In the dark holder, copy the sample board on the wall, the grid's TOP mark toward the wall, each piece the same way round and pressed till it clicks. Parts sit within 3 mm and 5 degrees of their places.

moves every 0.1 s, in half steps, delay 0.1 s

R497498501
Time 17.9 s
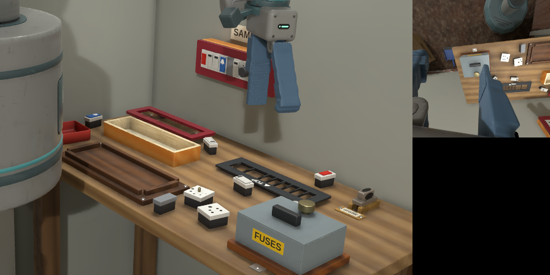C519 R524573513501600500464500593090e475427514

E503509
E511533
E523567
E535602
E543627
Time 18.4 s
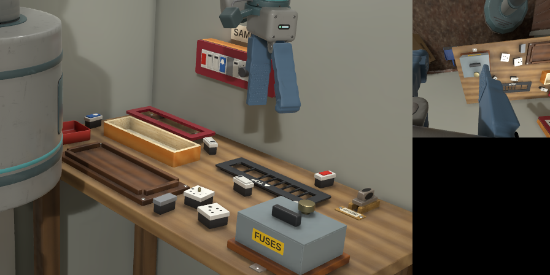C519 R524573513500600500464500593090e475428514

E547637
E544631
E537609
E525574
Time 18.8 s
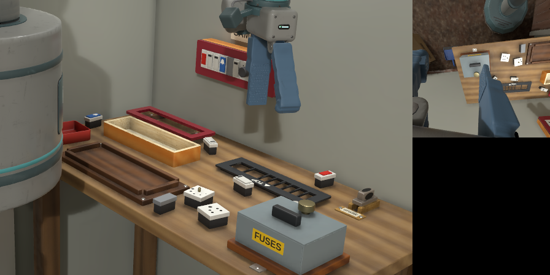C519 R524573513500600500464500593090e475428514

hold
hold
hold
hold
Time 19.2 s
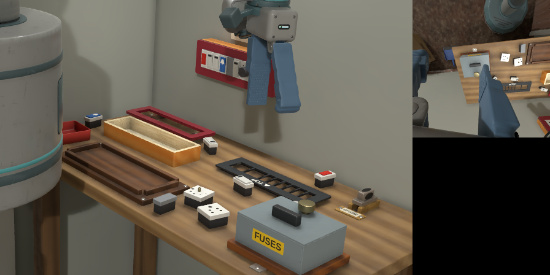C519 R524573513500600500464500593090e475428514

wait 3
R497496501
hold
Re497504501
Re493508502
hold
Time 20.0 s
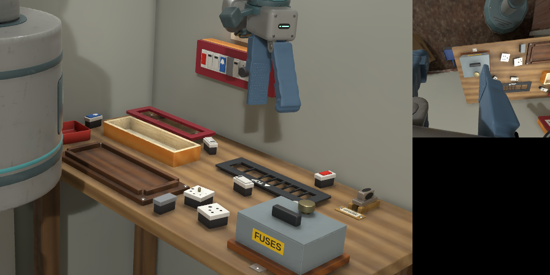C519 R524573513501600500464500593090e474428514

Re489508502
Re487510501
Re484514503
R497494501e482514502
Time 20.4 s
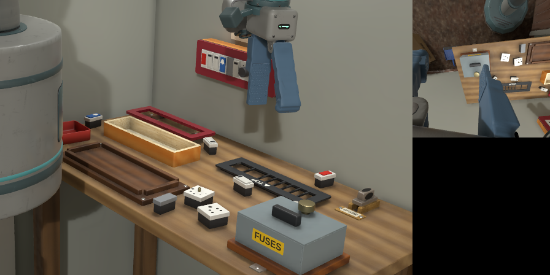C519 R524573513501600500464500593090e472429514

Re482516502
Re480518501
Re480520503
Re478522502
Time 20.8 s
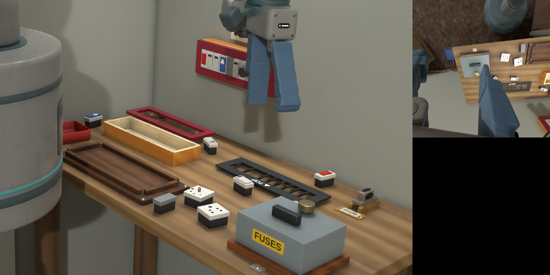C519 R524573513501600500464500593090e467433515

Re476524502
Re473526503
Re473528503
Re473528503
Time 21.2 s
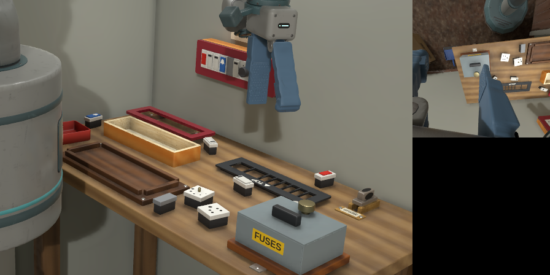C519 R524573513501600500464500593090e461437515

Re476530502
Re476530502
R498498499e476532502
Re476532502
